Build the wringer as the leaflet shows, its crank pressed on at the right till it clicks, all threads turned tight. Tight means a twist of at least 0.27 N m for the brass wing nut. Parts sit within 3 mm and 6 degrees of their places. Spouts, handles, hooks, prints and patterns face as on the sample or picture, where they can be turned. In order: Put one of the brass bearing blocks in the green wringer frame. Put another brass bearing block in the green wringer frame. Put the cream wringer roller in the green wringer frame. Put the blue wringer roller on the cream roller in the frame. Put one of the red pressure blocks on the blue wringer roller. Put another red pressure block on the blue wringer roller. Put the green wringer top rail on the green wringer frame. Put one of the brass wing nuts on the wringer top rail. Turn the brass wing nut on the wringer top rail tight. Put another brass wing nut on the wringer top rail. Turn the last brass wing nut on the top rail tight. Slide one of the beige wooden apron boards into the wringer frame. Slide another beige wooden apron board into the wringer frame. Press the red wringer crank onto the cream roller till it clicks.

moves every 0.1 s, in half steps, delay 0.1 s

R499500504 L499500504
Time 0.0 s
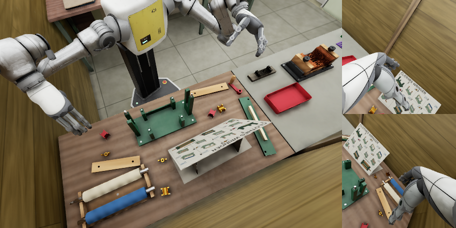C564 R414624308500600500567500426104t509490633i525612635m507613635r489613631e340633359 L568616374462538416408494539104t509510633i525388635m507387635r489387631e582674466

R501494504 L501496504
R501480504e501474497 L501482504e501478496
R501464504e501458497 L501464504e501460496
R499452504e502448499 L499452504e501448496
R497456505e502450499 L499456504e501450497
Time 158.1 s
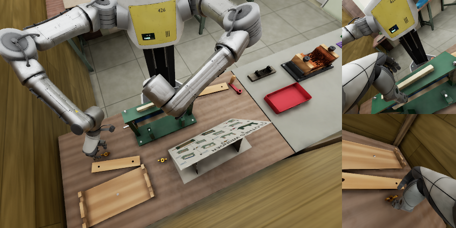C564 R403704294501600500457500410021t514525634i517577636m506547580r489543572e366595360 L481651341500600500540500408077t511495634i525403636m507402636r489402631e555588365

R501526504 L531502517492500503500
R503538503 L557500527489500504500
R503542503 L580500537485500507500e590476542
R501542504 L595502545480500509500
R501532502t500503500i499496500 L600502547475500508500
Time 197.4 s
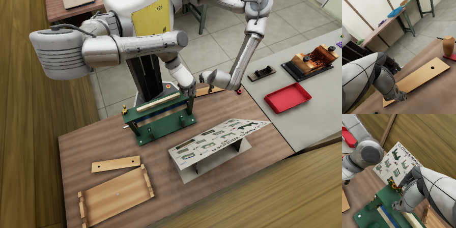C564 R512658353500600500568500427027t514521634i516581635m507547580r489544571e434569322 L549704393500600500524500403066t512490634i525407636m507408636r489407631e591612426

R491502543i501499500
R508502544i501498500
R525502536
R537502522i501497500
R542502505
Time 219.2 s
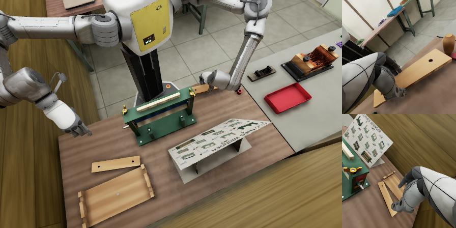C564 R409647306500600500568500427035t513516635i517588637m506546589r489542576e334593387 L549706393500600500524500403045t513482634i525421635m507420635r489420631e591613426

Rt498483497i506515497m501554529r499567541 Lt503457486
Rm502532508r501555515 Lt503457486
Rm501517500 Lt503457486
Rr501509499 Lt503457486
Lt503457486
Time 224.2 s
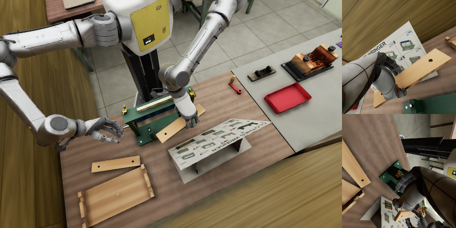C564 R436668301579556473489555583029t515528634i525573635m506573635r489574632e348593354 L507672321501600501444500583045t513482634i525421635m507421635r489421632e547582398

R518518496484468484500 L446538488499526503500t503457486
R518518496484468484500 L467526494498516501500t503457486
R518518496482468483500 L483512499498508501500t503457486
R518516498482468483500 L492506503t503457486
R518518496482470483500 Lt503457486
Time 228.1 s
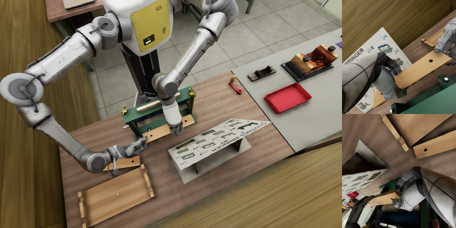C564 R464684303579499562500600501029t515528634i525573635m506573635r489574632e375606324 L495681318500600500461500592045t513482634i525421635m507421635r489421631e542590394

Lt503457486
Rt501504500i500497500m500497500r500495500 Lt503457486
Rt501506500i500495500m500496500r500494500 Lt503457486
Ri500495500m500496500r500494500 Lt503457486
Rt501504500i500495500m500496500r500494500 Lt503457486
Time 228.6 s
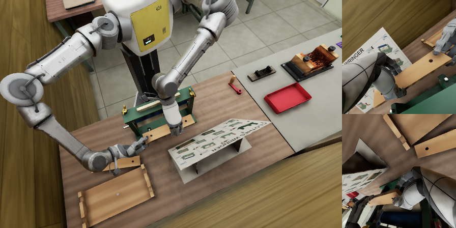C564 R464684303579499562500600501021t516533634i525569635m506570635r489569632e375606324 L495681318500600500461500592045t513482634i525421635m507421635r489421631e542590394

Rt501504500i500495500m500496500r500494500 Lt503457486
Rt501504500i500495500m500496500r500494499 Lt503457486
R501500504t501504500i500495500m500496500r500494499 Lt503457486
Rt500499500i500495500m500496500r500499500 Lt503457486
Ri500499499m500496500 Lt503457486
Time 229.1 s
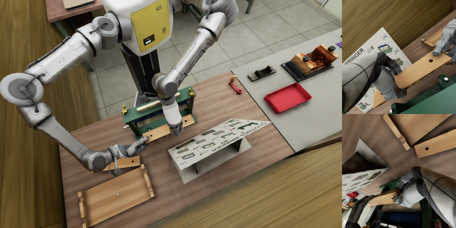C564 R464684303579499562500600501011t516536635i525562636m506564635r489562632e375606324 L495681318501600500461500592045t513482634i525421635m507421635r489421631e542590394

Ri500500499m500495500 Lt503457486
Rm500495500 Lt503457486
Rt501510497i499495499m500499499r500498499 Lt503457486
Rt503526491i498487496m500496497r500496498 Lt503457486
Rt505539482i497480491m500491494r500494498 Lt503457486
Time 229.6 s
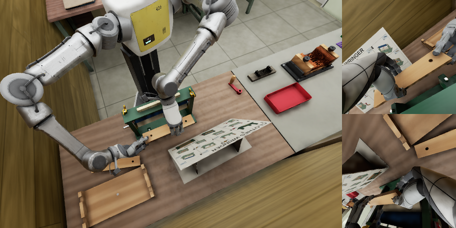C564 R464684303579499562500600501009t516536634i524561635m506561635r489561631e375606324 L495681318500600500461500592045t513482634i525421635m507421635r489420631e542590394

Rt505540480i496478489m499488494 Lt503457486
Rt505540480i495478489m499488494r500494498 Lt504457486
Rt505540479 Lt504457486
Rt505540479 Lt504457486
Rt505540480 Lt504457486
Rt505540480 Lt501477496i499512498m500508498r500503499
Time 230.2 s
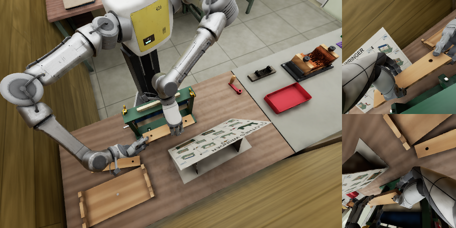C564 R464684303579499562500600501006t516538634i526560635m506561635r489561631e375606324 L495681318501600500461500592045t513482634i525421635m507421635r489420631e542590394

Rt505540480i495478489 Lt500501500i500501500m500501500r500501500
Rt505540480 Li500499500m500499500r500499500
Rt505540480i496477489
Rt505539480 Lt500499500i500499500m500499500r500498500
Rt505539480i498476488 Lt500500499i500499500m500499500r500498500
Rt505539480 Lt500503500i500495500m500496500r500495500
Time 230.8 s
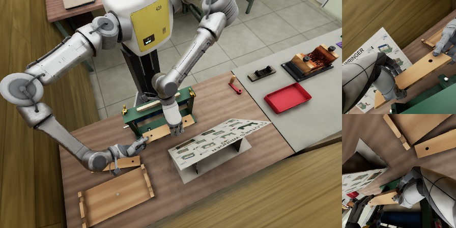C564 R464684303579499561500600501006t516538634i524561635m506560635r489559631e375606324 L495681318500600500461500592050t513485634i525419636m507419635r489419631e542590394

Rt505539480 Lt499506500i500493500m500492500r500492500
Rt505540480 Lt499506500i500491500m499490500r500490500
Rt505540480 Li500493500m499492500
Rt504540480 Lm500497500
Rt504540480 Lr499499500
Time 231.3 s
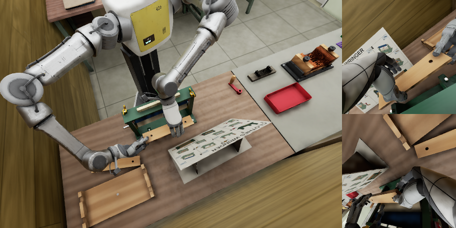C564 R464684303579500562500600501006t516537634i524560635m506560635r489559631e375606324 L495681318500600500461500592067t512491634i525408636m506408635r489408631e542590394

Rt504540480 L499496504
Rt504540480 L499486504
Rt504540480 L501472502t500499500
Rt504540480 L501462502
Rt504540480 L501460504
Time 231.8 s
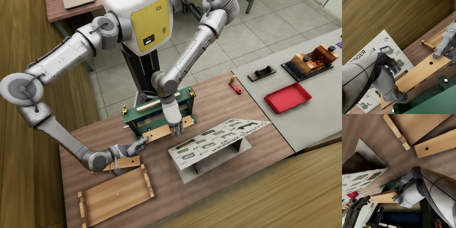C564 R464684303579500562500600501006t516537634i524560635m506560635r489559631e375606324 L495677317500600500461500592067t512491634i525407636m507408635r488407631e542588394

Rt504540480 L499466504
Rt504540480m500489495 L499478504
Rt504539480i496476488
Rt504539480
Rt504540480
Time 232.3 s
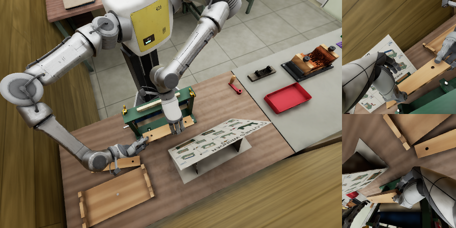C564 R464684303579500562500600501006t516537634i525560635m507560635r489559631e375606324 L495671318500600500461500592067t512490634i525407636m507408635r488407631e543584396

Rt504540480
R497502509499500498500t504540480 L508498506
R492504521500502494500t504540480 L522492510
R486508534499502492500t504540480 L545482517
R485510543499502490500t504540480 L569474526
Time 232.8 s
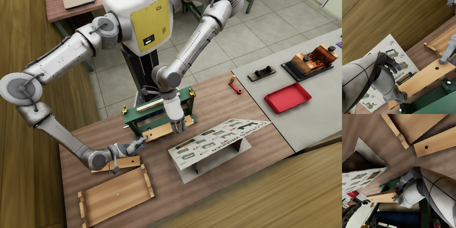C564 R463685305579498561502600501007t516537634i525560635m507560635r489560631e374606325 L497670318500600500461500592067t512490634i525407636m507408635r488407631e544583397

R485510543499502492500t504540480 L587468533
R487510538499502492500t504540480e488498508 L591466533
R490508527500500494500t504540480 L579470529
R492506515501500496500t504540480 L559480520
R496502508t504540480 L534490514
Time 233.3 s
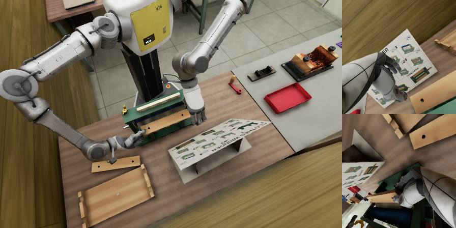C564 R460687314579493560509600500007t516537634i525560635m507560635r489560631e369605328 L518662325500600500461500592067t512490634i525407636m507408635r488407631e561577408

Rt504540480 L515496508
Rt504540480
Rt504540480
Rt504540480
Rt504540480
Rt504540480
Rt504540480
Rt504540480
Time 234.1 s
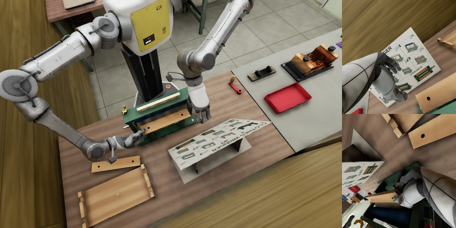C564 R460687314580493560509600500007t516537634i525560635m507560635r489560631e369605329 L521661326500600500461500592067t512490634i525407636m507408635r488407631e564576410

R501502502t504539480
R501506502502500499500t504539480
R501508502503498501500t504539480
R501510502503498501500t504540480
R501510504t504539480
R499512504502500499500t504539480
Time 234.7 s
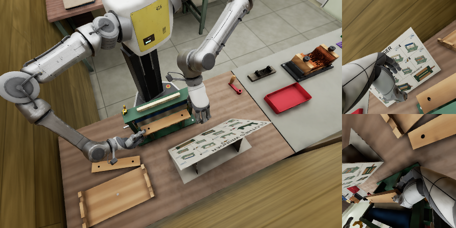C564 R460689314579493561508600502007t516537634i525560635m507560635r489560631e370606328 L521661326500600500461500592067t512490634i525407636m507408635r488407631e564576410

R499510504t504539480
R501510504t504539480
R501508502t504539480
R501506502t504539480
Rt504539480i495476488
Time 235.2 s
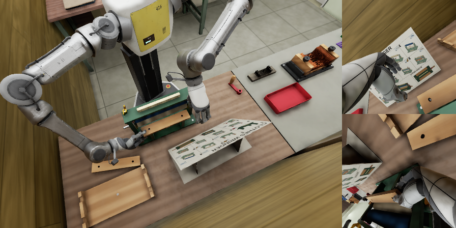C564 R460691314579492561508600502007t516537634i525560635m507560635r489560631e371608327 L521661326500600500461500592067t512490634i525407636m507408635r488407631e564576410

Rt504539480
Rt504539480
Rt504540480
Rt504540480
Rt504540480
Rt504540480
Rt504540480
Rt504540480
R499502503t504540480
R499508503t504540480
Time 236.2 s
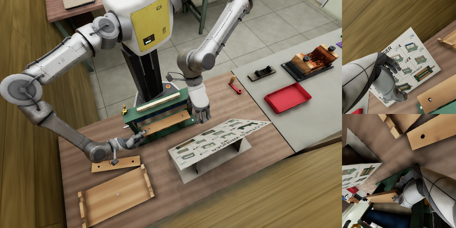C564 R460691314579492561508600502006t516537634i526560635m507560635r489560631e371608327 L521661326500600500461500592067t512490634i525407636m507408635r488407631e564576410

R501508504t501521493i497487495m499495498r500498499
R501506504t500499500i500499500m500499500r500499500
Ri500501500m500501500r500501500
R501500504
Rt500501499i500502500m500502500r500502500
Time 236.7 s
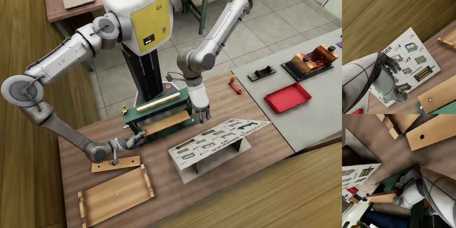C564 R460692314579492561508600502011t516534635i526560635m507561635r489561631e371609326 L521661326500600500461500592067t512490634i525407636m507408635r488407631e564576410

Ri500502500r500502500
Rt500497499i500506500m500505500r500505500
Rt499494500i500511500m500508500r500509500
Ri500513500m500508500r500509500
Rt500498500i499511500
Ri499508501
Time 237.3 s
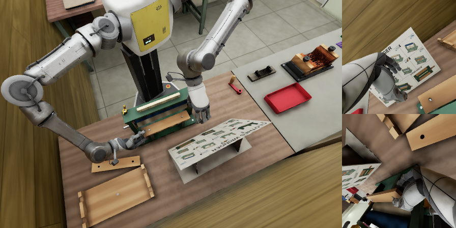C564 R460692314579492561508600502026t515529634i525571634m507570635r489571631e371609326 L521661326500600500461500592067t512490634i525407636m507408635r488407631e564576410

Rm499501500
hold
Ri500503501
Ri501502501
Ri501501501
Ri501501501
R498500501i501500501
R489500493i501500501
R478502484i500499501
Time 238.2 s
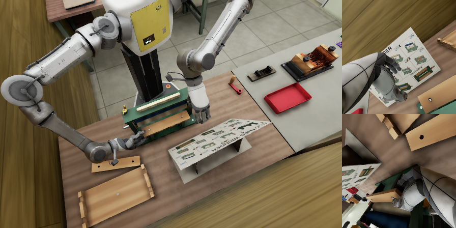C564 R459692314579492561508600502028t515529634i525575636m506572635r489572631e371609327 L521661326500600500461500592067t512490634i525407636m507408635r488407631e564576410

R467504477i500497499
R463504476
R468504479
R480502485
R492502496
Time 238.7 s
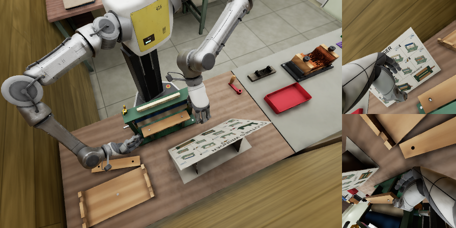C564 R452693308579492561508600502026t515529634i525572635m506572635r489572631e370610327 L521661326500600500461500592067t512490634i525407636m507408635r488407631e564576410

hold
hold
hold
R493502498503506508500t499496500i500505500m500505500r500505500 L513500508498500501500
R485502494508514516500t499492500i500508500m500508500r500508500 L531500517496500499500
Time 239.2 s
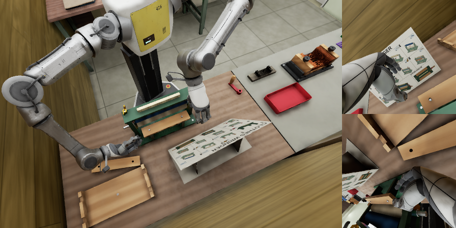C564 R451693307579492560508600502027t515529634i525572635m506572635r489573631e370610327 L521661326500600500461500592067t512490634i525407636m507408635r488407631e564576410

R480502492510520524500t498490500i500511500m500510500r500511500 L556500528493500498500
R479504492511524526500t498489500i500511500m500511500r500511500 L574502539489500499500
R476506491511524528500t498489500i500511500m500511500r500511500 L590502544487500498500
R473504490511524528500t499491500i500509500m500509500r500508500 L595502547489500497500
R475504487511524528500r500505500e496476508 L597502546499500498500
